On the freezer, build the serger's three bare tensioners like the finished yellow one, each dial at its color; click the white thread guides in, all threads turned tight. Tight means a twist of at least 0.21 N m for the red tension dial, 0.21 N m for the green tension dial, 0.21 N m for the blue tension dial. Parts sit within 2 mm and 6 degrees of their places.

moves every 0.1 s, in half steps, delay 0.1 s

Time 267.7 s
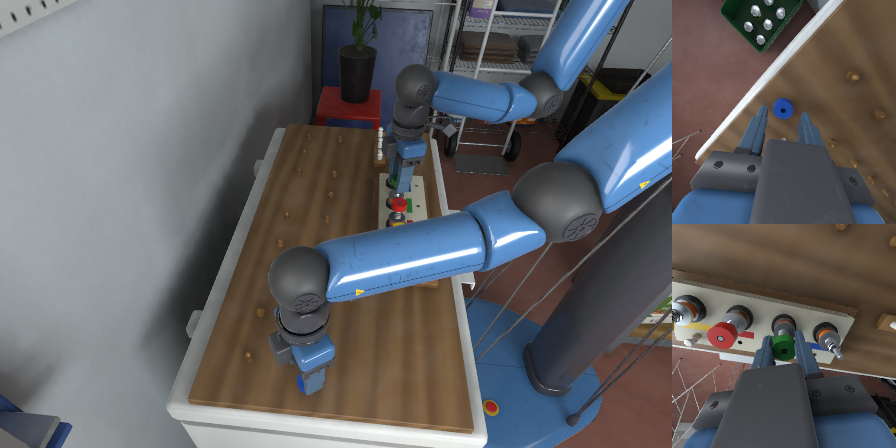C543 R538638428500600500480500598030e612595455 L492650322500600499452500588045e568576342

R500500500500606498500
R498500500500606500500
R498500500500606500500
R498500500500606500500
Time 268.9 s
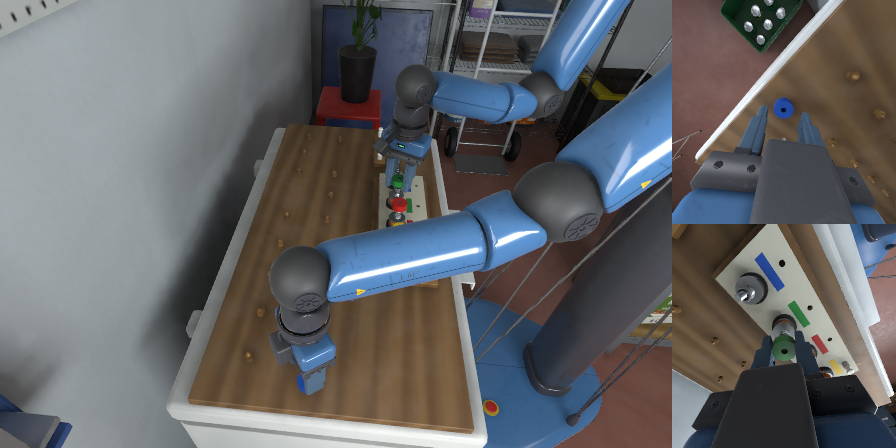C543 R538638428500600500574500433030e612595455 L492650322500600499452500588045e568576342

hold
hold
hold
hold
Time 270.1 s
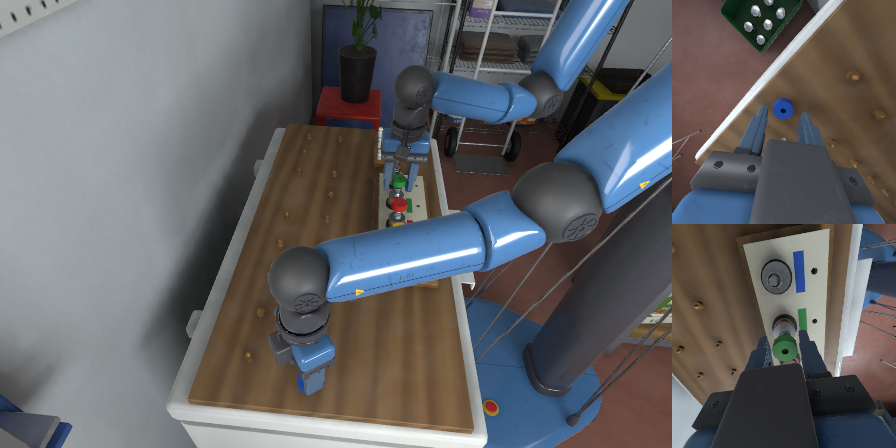C543 R538638428500600500600500505041e612595455 L491650322500600499452500588045e568576342

R500498500500390500500
R500500500500390500500
R502500500500390500500
R502500500500390500500
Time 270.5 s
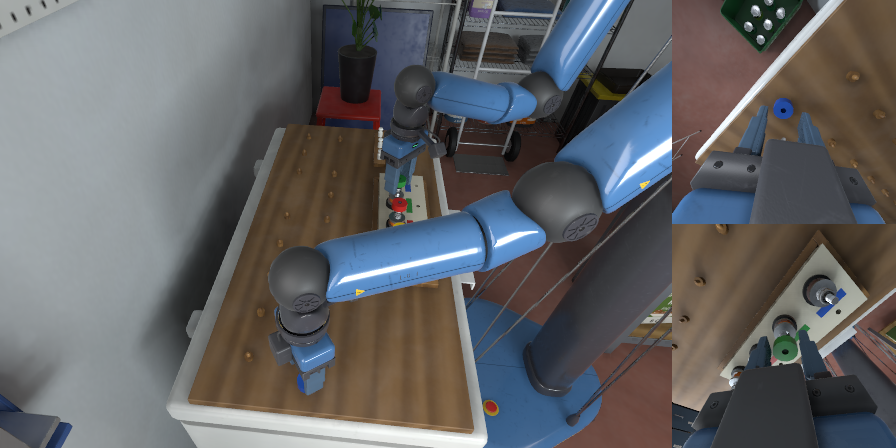C543 R538638428500600500563500578041e612595455 L492650322500600499452500588045e568576342

R500500500500390500500
R500500500500390500500
R500498500500390500500
R500498500500390500500
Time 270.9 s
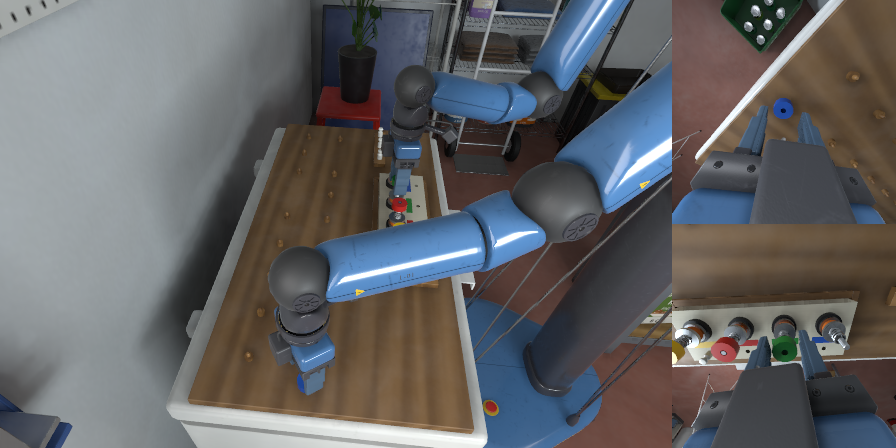C543 R538638428500600500485500599041e612595455 L492650322500600499452500588045e568576342

R500500500500390500500
R502500500500390500500
R500500500500390502500
R500500500500390502500
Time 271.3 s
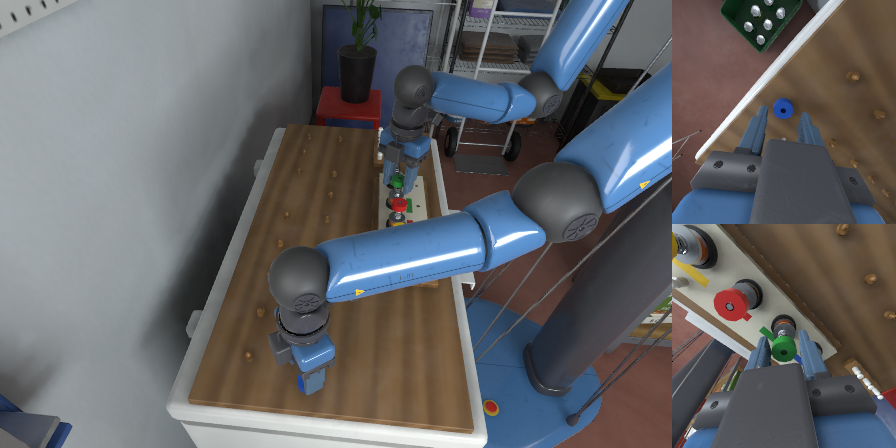C543 R538638428501600500417501555041e612595455 L492650322500600499452500588045e568576342

R502500500502390500500
R502498500502390500500
R500498500500392500500
R500500500500392500500
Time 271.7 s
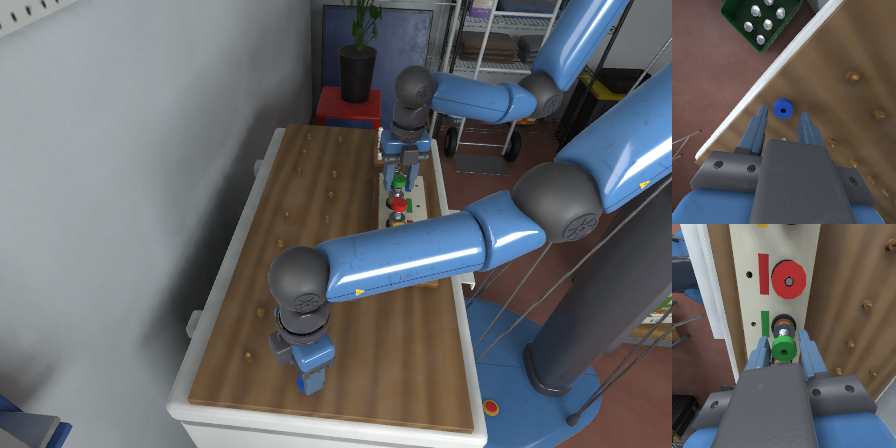C543 R538638427500600500403500475041e612595455 L492650322500600499452500588045e568576342

R500500500500398500500
R500500500500436500500
R500500500500478500500
hold
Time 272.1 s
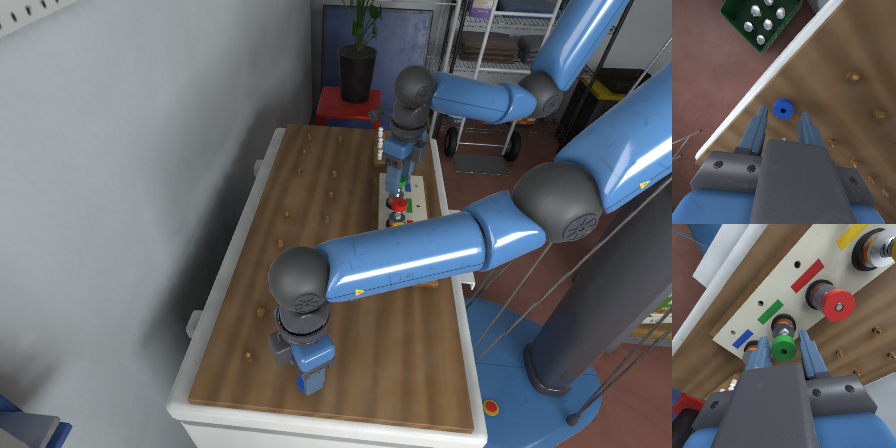C543 R538638427500600500441500419041e612595455 L492650322500600499452500588045e568576342

R500498500500500500480
hold
hold
hold
hold
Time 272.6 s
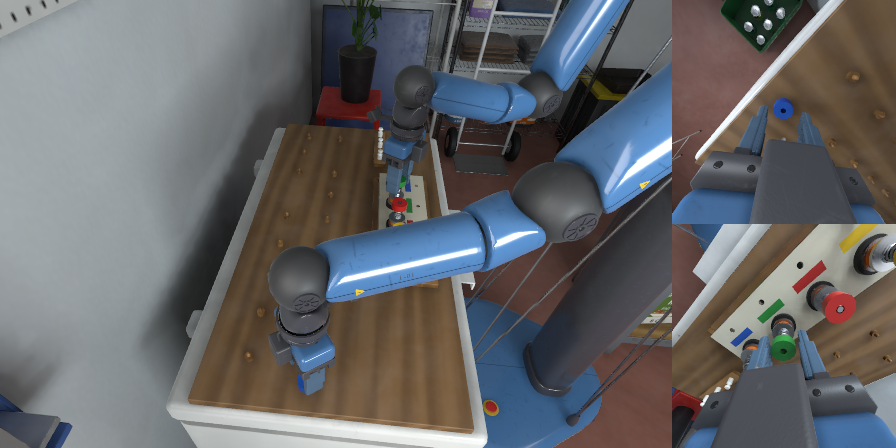C543 R538638428500600500442501419032e611595454 L492650322500600499452500588045e568576342

R500500498
hold
hold
R500500500498546500490
R500500500498592500500
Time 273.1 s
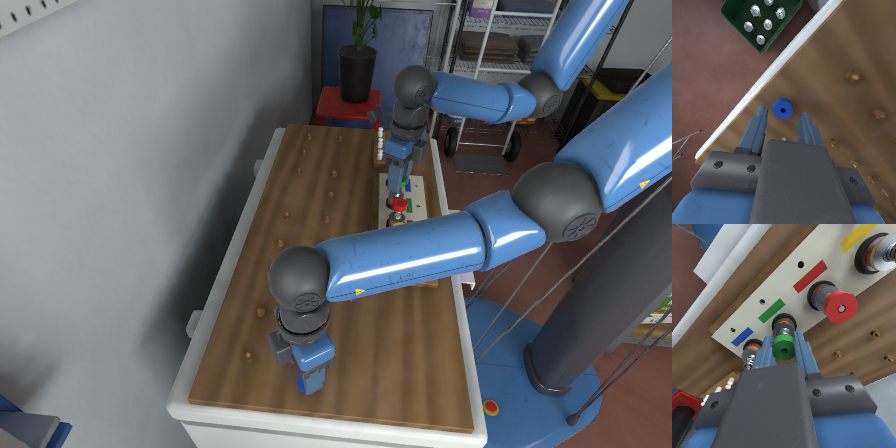C543 R538638428500600500439501421029e612595455 L492650323500600499452500588045e568576342

R500500498500610500500
R500500498500610500500
R500500498500610500500
R498500498500610500500
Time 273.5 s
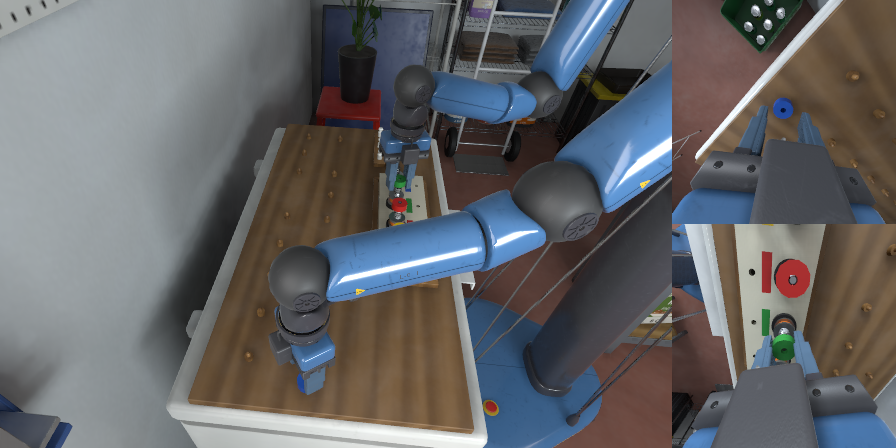C543 R538638428500600500400500491029e612595455 L492650323500600499452500588045e568576342

R498500498500610500500
R498500498500610500500
R498500498500610500500
R498500498500610500500
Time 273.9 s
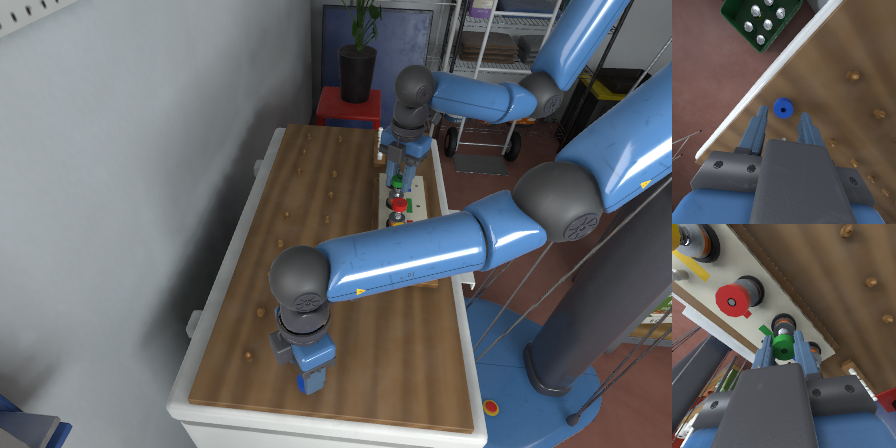C543 R538638428500600500426500568029e612595455 L492650323500600499452500588045e568576342

R498500500500610500500
R498500500500610500500
R496500500500610500500
R496500500500610500500
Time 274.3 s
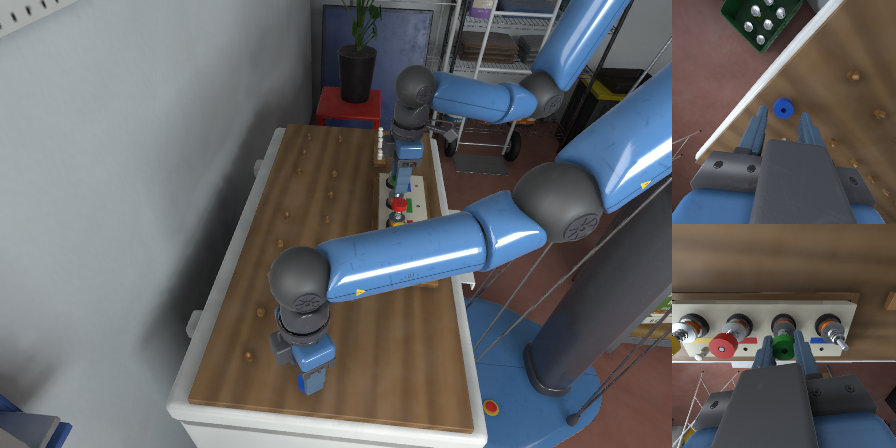C543 R539638428500600500500500600029e612595455 L492650322500600499452500588045e568576342

R496500500500612500500
R496500500500612500500
R498500500500610500500
R498500502500610500500
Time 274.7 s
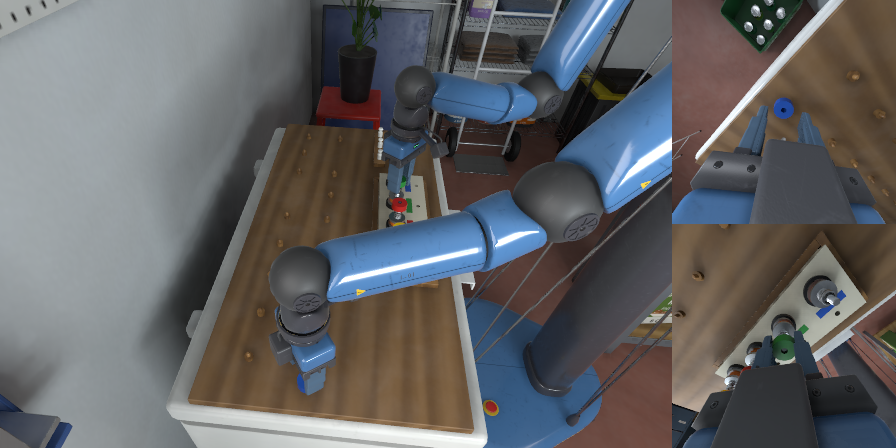C543 R538638427500600500575499567029e612595455 L492650322500600499452500588045e568576342

R498500502500610500500
R498500502500610502500
R498500502500610502500
R498500502500612500500
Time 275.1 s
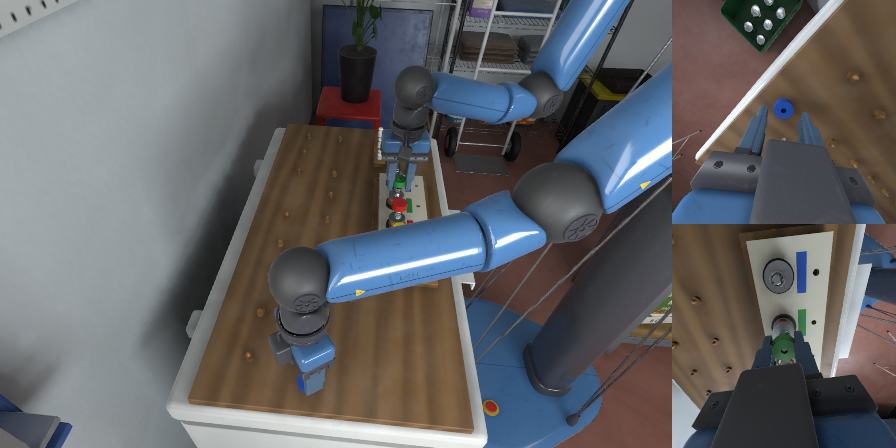C543 R538639427500600500599500490029e612595455 L492650322500600499452500588045e568576342

R500500502500610500500
R500500502500602500512
R500500502500564500500
R500500502502524500500
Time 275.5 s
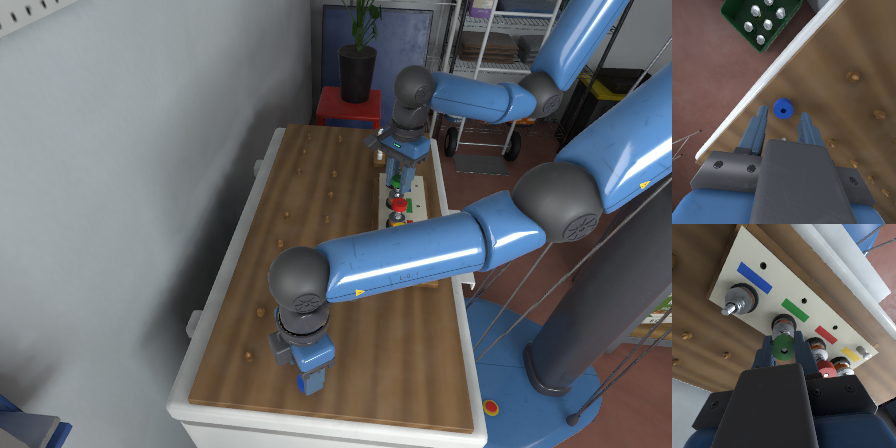C543 R538639427500600499562499422029e612595455 L491650322500600499452500588045e568576342

hold
hold
hold
R500500500500492500500
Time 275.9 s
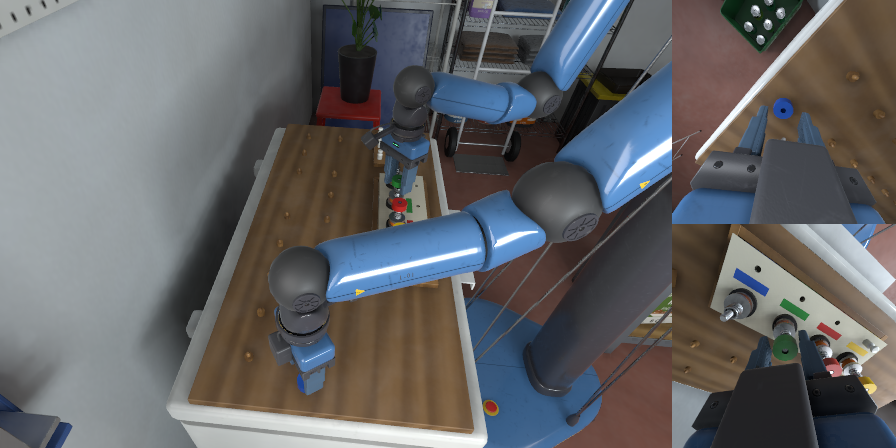C543 R538639428500600500561500420041e612595455 L491650323500600499452500588045e568576342

R500500498500456500500
R502500498500416500500
R502500500500400500500
R500500502500396500500
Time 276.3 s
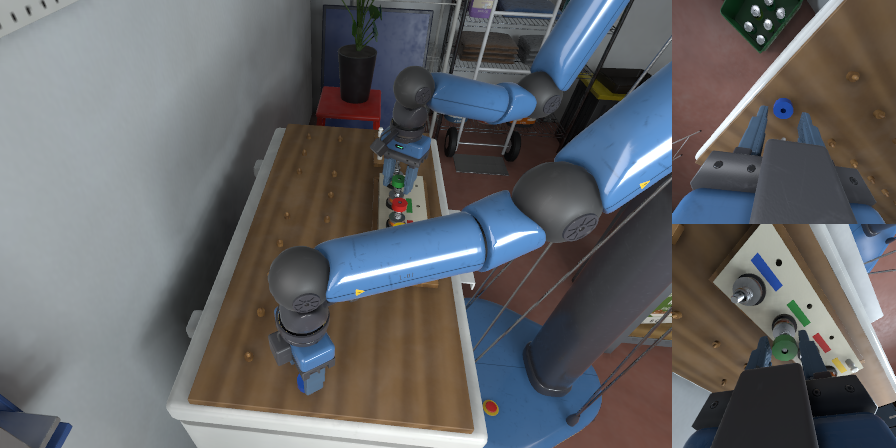C543 R538639427500600500588500453041e612595455 L492650322500600499452500588045e568576342

R500498500498396500500
R500498500498396500500
R500500500500398500500
R502500500500396500500
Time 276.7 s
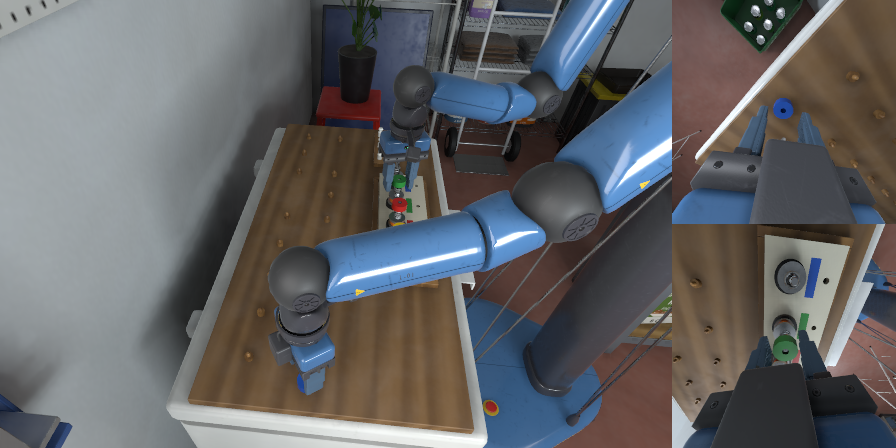C543 R538639428500600500593500538041e612595455 L491650322500600499452500588045e568576342

R502500500500396500500
R500500500500396502500
R500500500500398502500
R500498500500396500500
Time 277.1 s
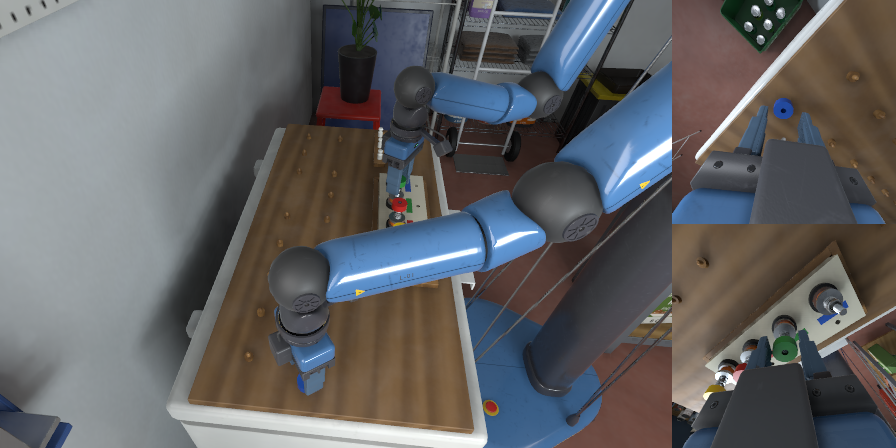C543 R538639428500600500547500588041e612595455 L492650322500600499452500588045e568576342

R500498500500396500500
R500500500500398500500
R500500500500398500500
R500498500500396500500
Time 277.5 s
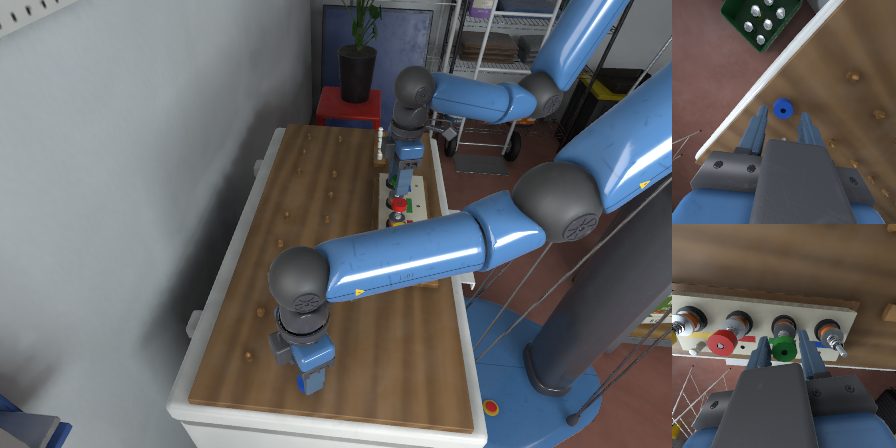C543 R538639428500600500462500593041e612595455 L491650322500600499452500588045e568576342

R502498500500396500500
R502500500500396500500
R500500500500398500500
R500500500500396502500
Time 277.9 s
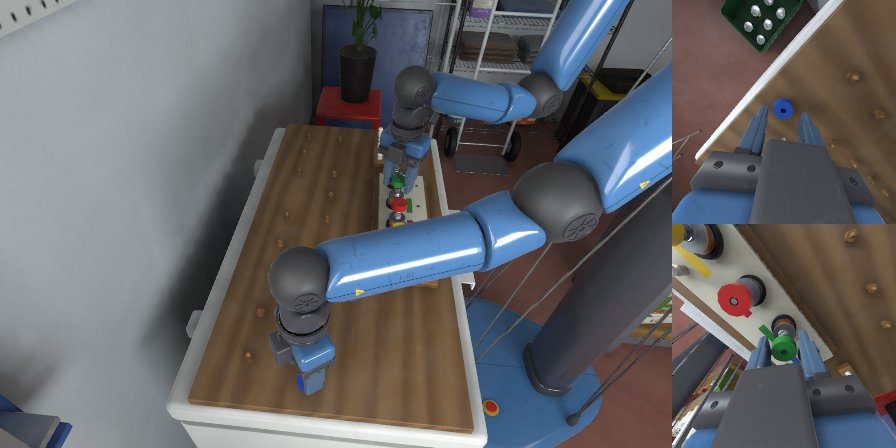C543 R538639428500600500412501547041e612595455 L492650322500600499452500588045e568576342

R500500500500396502500
R502500500500398500500
R500498500500398500500
R500498500500396500500
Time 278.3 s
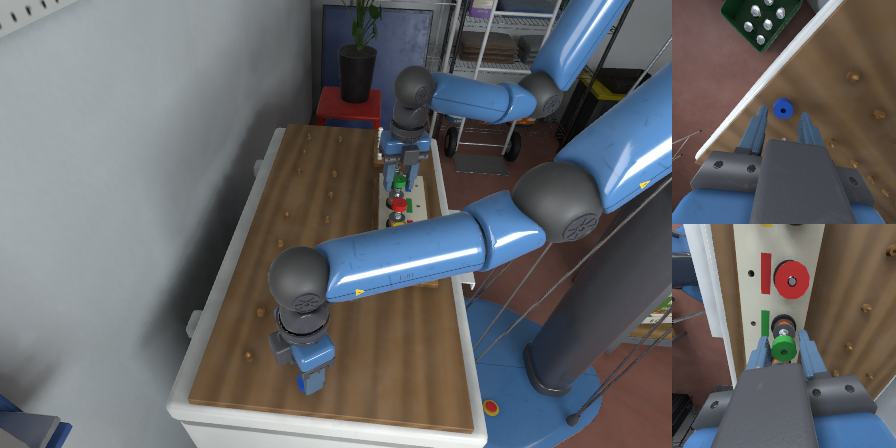C543 R538639428500600500407500462041e612595455 L492650322500600499452500588045e568576342

R500500500500396500500
R500500500500396502500
R500500500500396502500
R502500500500404500500
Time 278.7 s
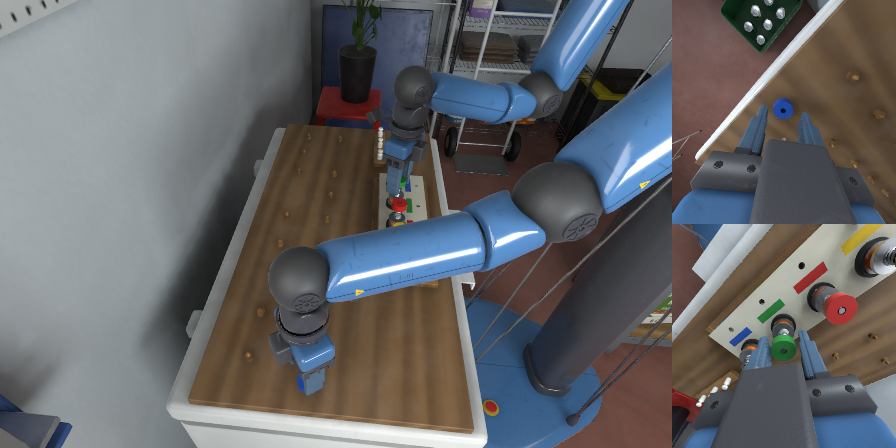C543 R538639428500600500453500412041e612595455 L491650322500600499452500588045e568576342

R502500500500440500500
hold
R500498500500496500500
R500498500500500500480
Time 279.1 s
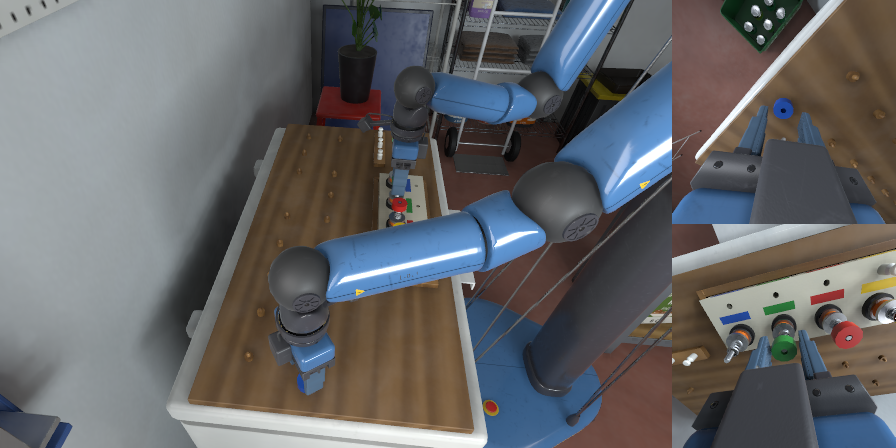C543 R538639428500600500487500401041e612595455 L492650322500600499452500588045e568576342

hold
hold
hold
hold
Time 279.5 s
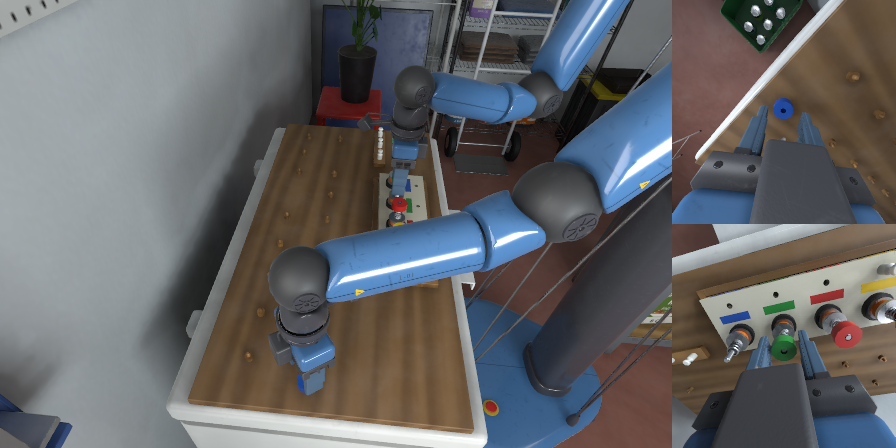C543 R538639427500600500487500401032e612595455 L492650322500600499452500588045e568576342

R500500500
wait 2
R500500500500544500500
R500500500500586500500
R500500500500602500500
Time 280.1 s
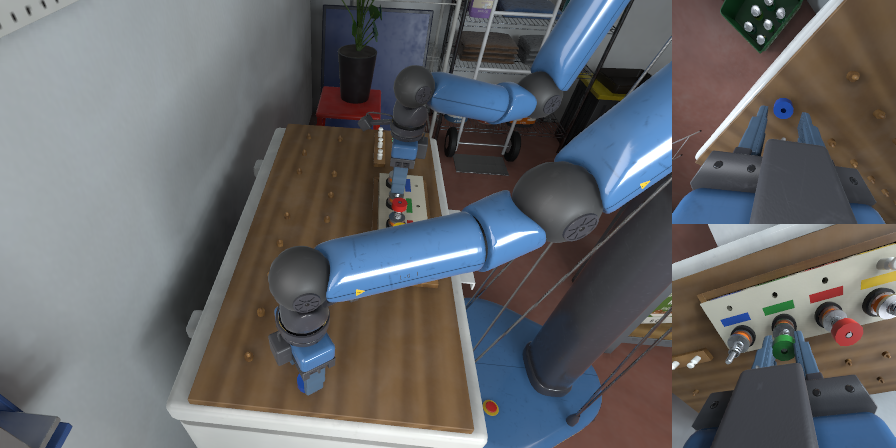C543 R538639428500600500474500403029e612595455 L492650322500600499452500588045e568576342

R500500500500604500500
R500500500500604500500
R500500500500604500500
R500500498500602500500
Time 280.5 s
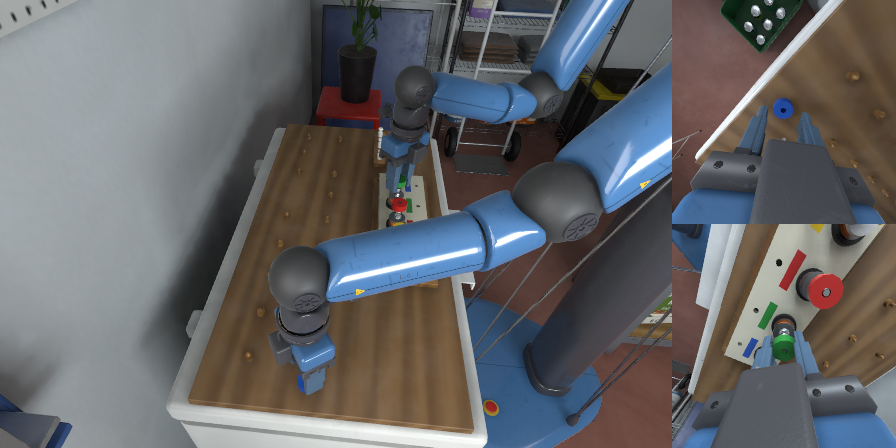C543 R538639428500600500414500449029e612595455 L492650322500600499452500588045e568576342

R500500498500604500500
R498500498500604500500
R498500498500604500500
R498500498500604500500
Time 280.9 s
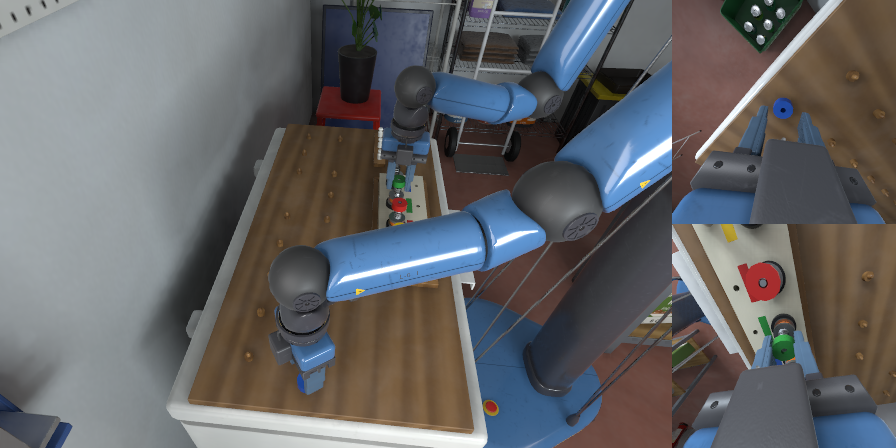C543 R538639428500600500403500525029e612595455 L492650323500600499452500588045e568576342

R498500500500604500500
R498500500500602500500
R498500500498602500500
R498500500498604500500
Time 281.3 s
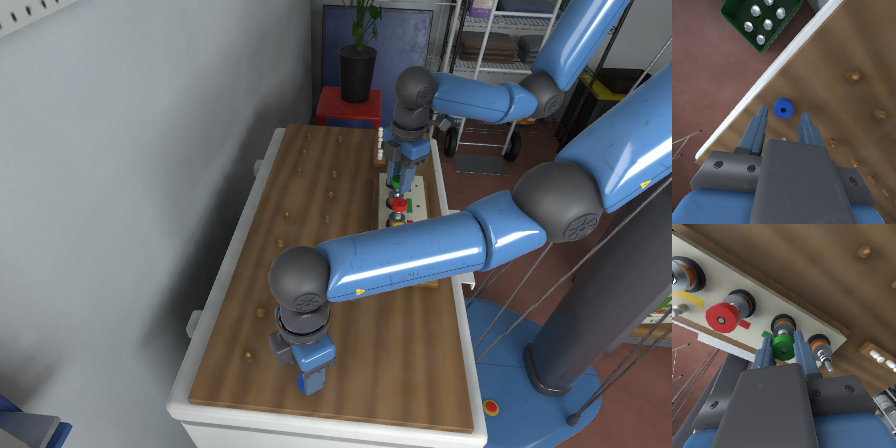C543 R538639428500600500449500586029e612595455 L492650322500600499452500588045e568576342

R498500500498604500500
R498500500498604500500
R498500500498604500500
R498500500498604500500
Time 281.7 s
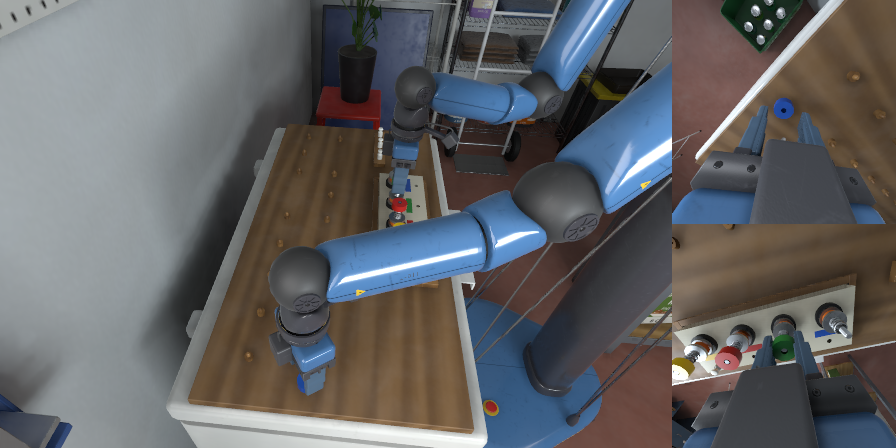C543 R538639428500600500525500597029e612595455 L492650322500600499452500588045e568576342

R498500500500604500500
R498500500500604500500
R498500500500604500500
R498500502500604500500
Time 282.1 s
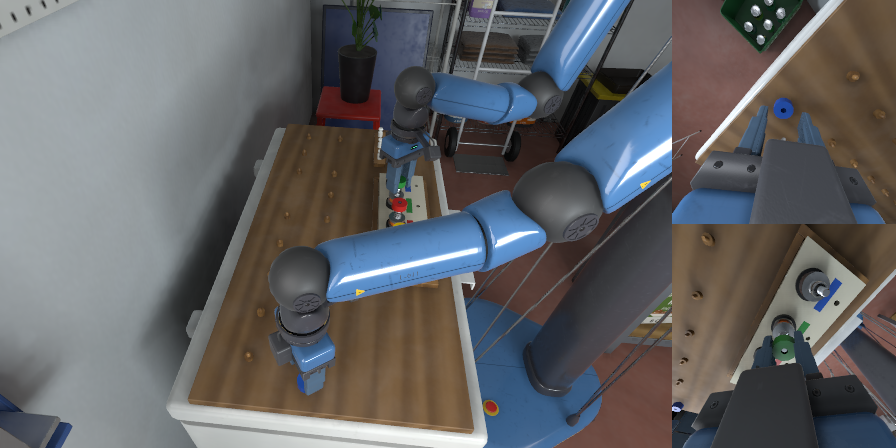C543 R538639427500600500586499551029e612595455 L492650322500600499452500588045e568576342

R498500502500602500500
R498500502500604502500
R498500502500604502500
R500500502500604500500
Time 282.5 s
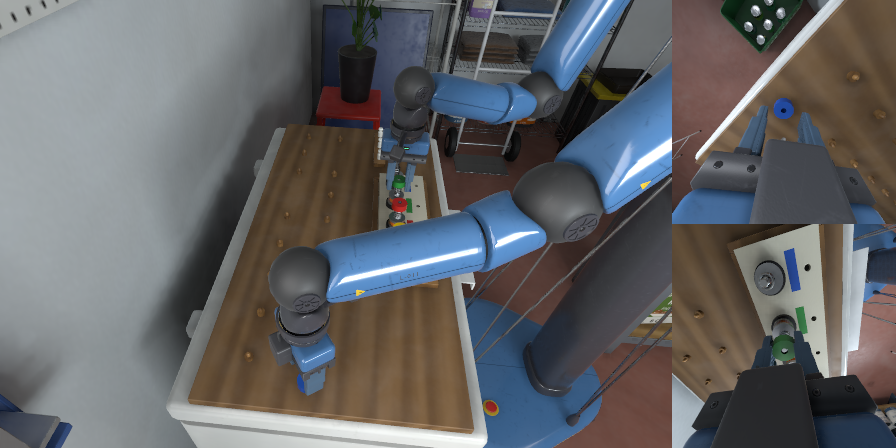C543 R538639427501600500597499475029e612595455 L492650322500600499452500588045e568576342

R500500502500596500512
R500500502500560500500
hold
hold
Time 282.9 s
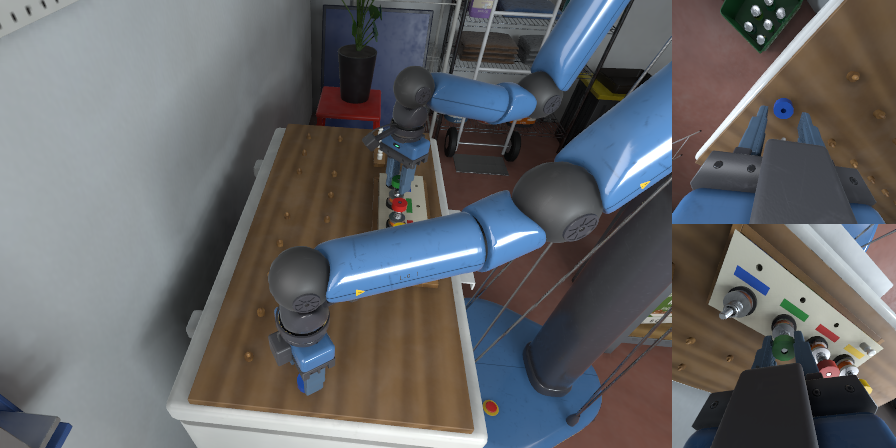C543 R538639427500600500562499422029e612595455 L492650322500600499452500588045e568576342

R500500500
R500500500500500500500
R500500500500494500500
R500500500500456500500
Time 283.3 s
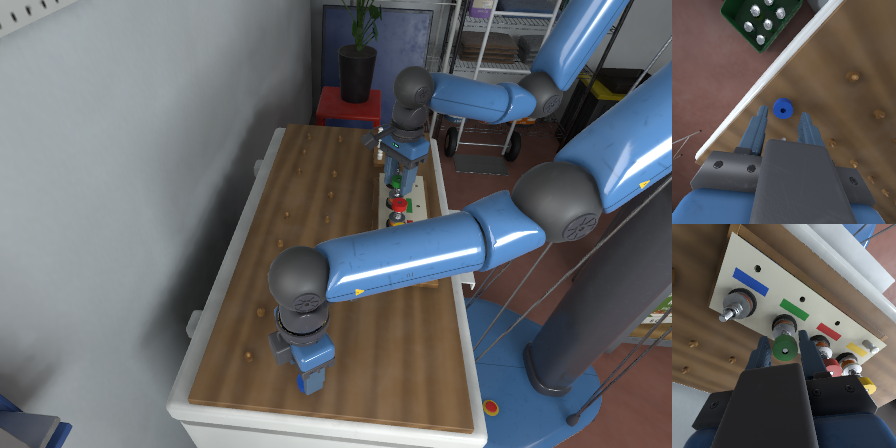C543 R538639428500600500561499421041e612595455 L491650323500600499452500588045e568576342

R502500498500416500500
R502500500500400502500
R500500500500398502500
R500498500500396500500
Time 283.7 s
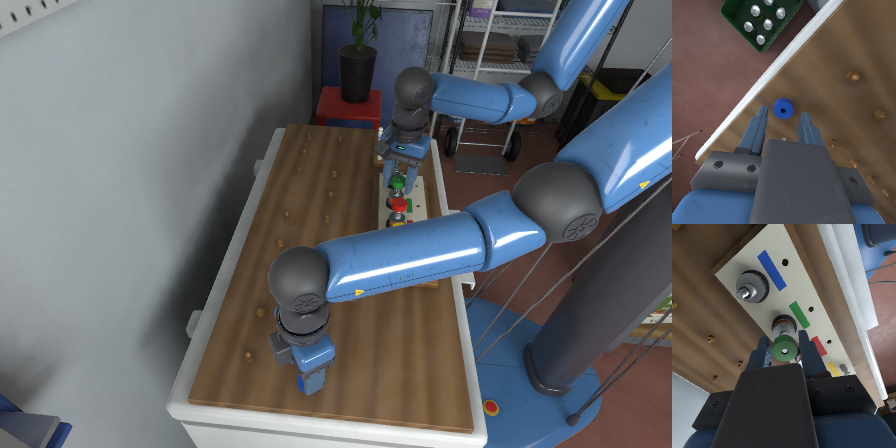C543 R538639428500600500592500461041e612595455 L491650322500600499452500588045e568576342

R500498500500396500500
R500500500500398500500
R500500500500396500500
R500500500500396500500
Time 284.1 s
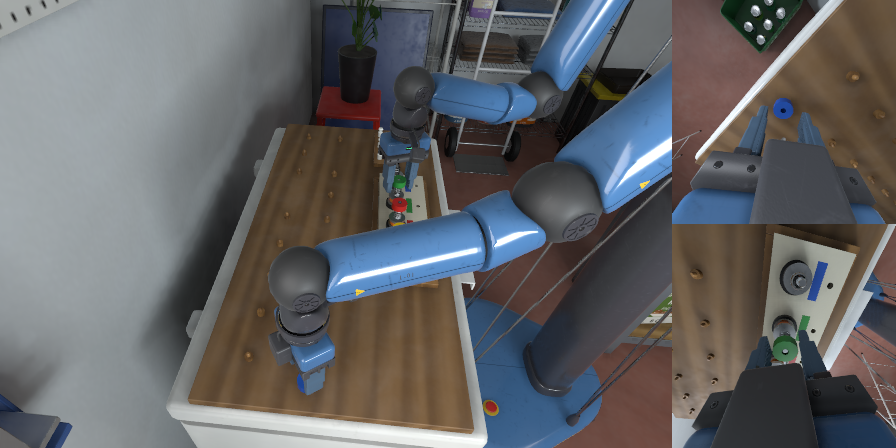C543 R538639428500600500593500538041e612595455 L492650322500600499452500588045e568576342

R502500500500396500500
R502498500500396500500
R500498500500398500500
R500500500500398500500
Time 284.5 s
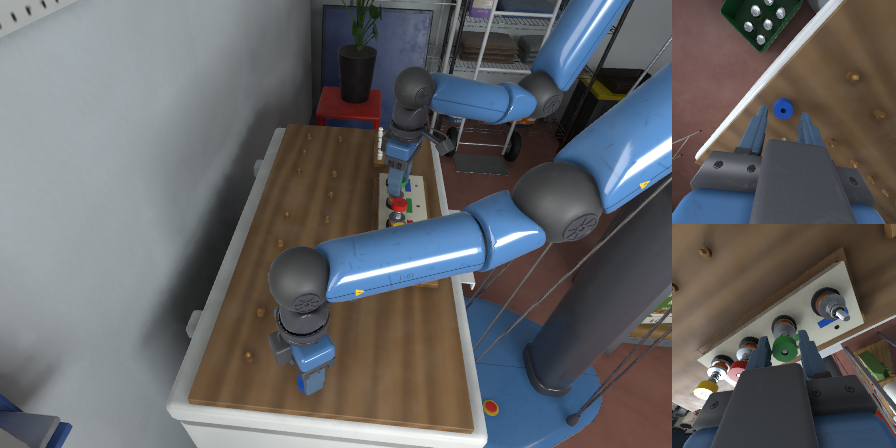C543 R538639428500600500538500592041e612595455 L492650322500600499452500588045e568576342

R500500500500396500500
R500500500500396500500
R500500500500396500500
R502500500500398500500
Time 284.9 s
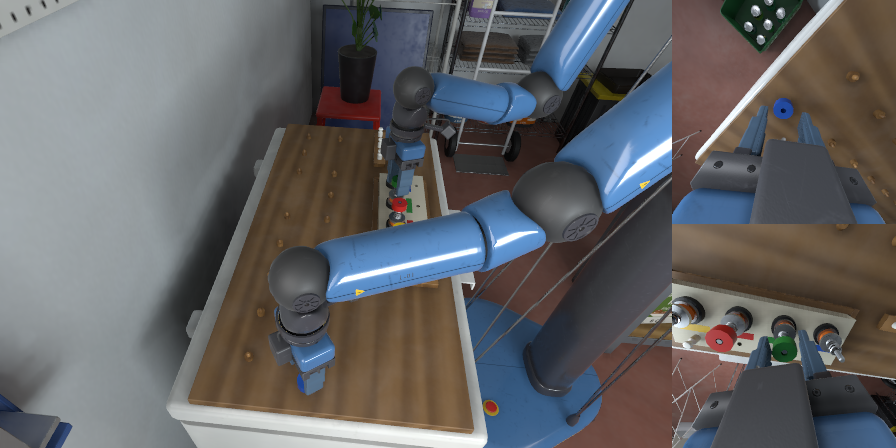C543 R538639428500600500453500588041e612595455 L491650322500600499452500588045e568576342

R502498500500398502500
R500498500500396500500
R500500500500396500500
R500500500500396500500
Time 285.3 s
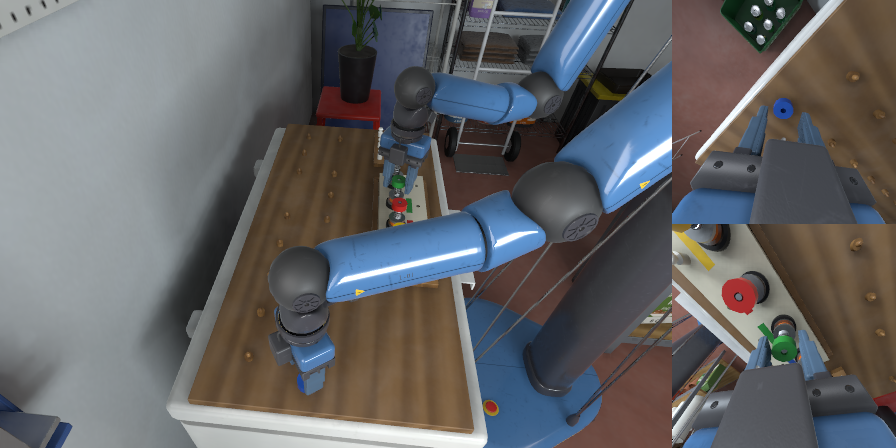C543 R538639428500600500408500539041e612595455 L492650322500600499452500588045e568576342

R500500500500398500500
R500498500500396500500
R502500500500396500500
R502500500500398500500
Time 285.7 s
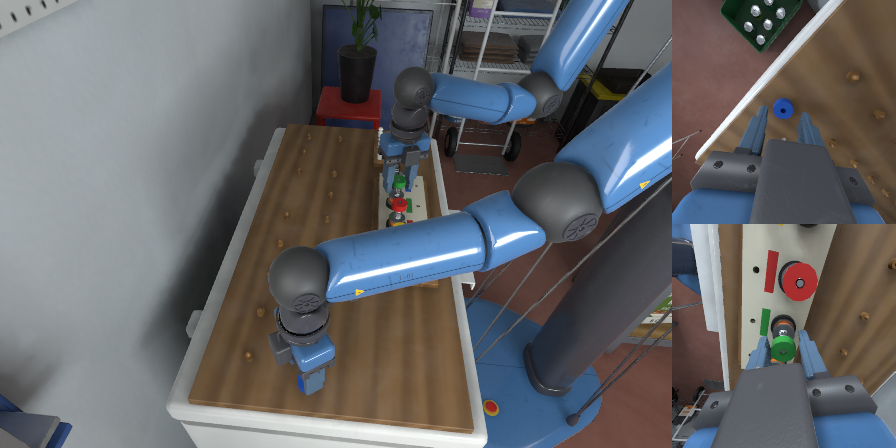C543 R538639427500600500412500453041e612595455 L491650322500600499452500588045e568576342

R500500500500396500500
R500498500500396500500
R500498500500404500500
R500500500498440500500
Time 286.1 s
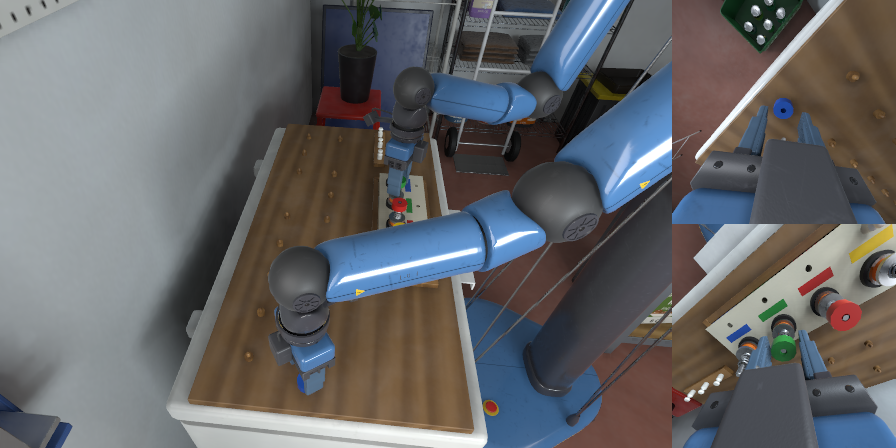C543 R538639427500600500462501408041e612595454 L492650322500600499452500588045e568576342

hold
R502500502500498500500
R502500502500500502480
R500498500
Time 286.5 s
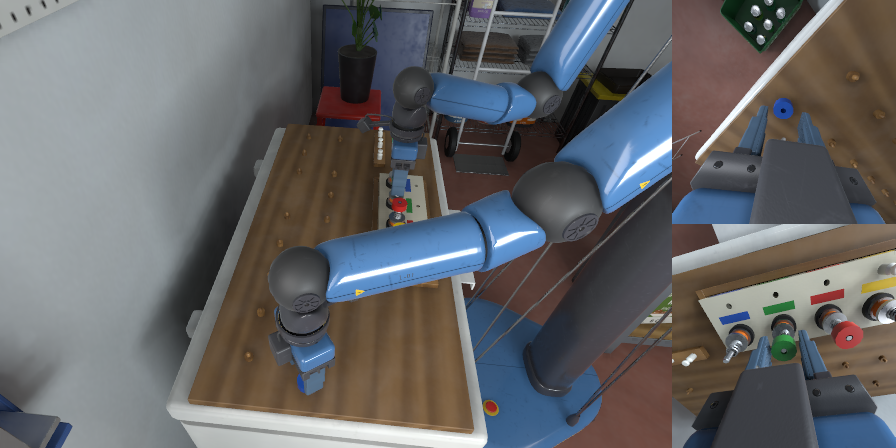C543 R538639428500600500487500401041e612595455 L491650322500600499452500588045e568576342

R500498500500500500500
hold
hold
hold
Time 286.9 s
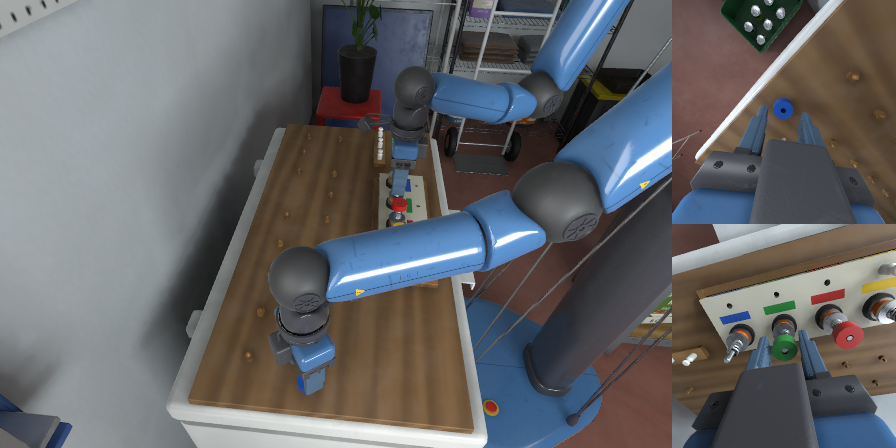C543 R538639428500600500487500401041e612595455 L492650322500600499452500588045e568576342

hold
R500500500
hold
hold
R500500500500544500500
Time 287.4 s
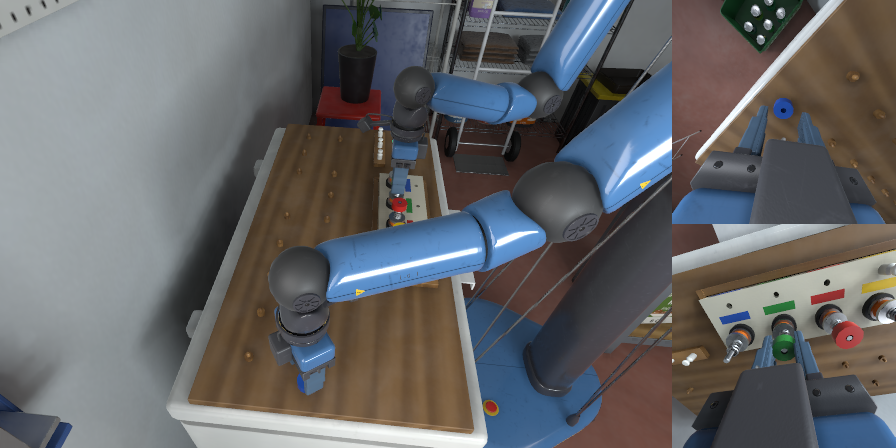C543 R538639428500600500487500401029e612595455 L492650322500600499452500588045e568576342

R500500500500588500500
R500500500500602500500
R500500500500602500500
R500500500500604500500
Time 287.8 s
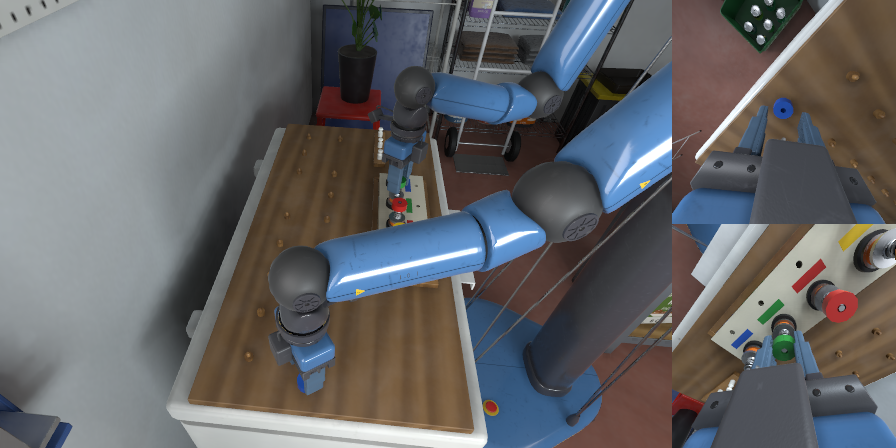C543 R538639428500600500426500433029e612595455 L492650322500600499452500588045e568576342

R500500498500604498500
R500500498500604498500
R500500498500604500500
R500500498500604500500
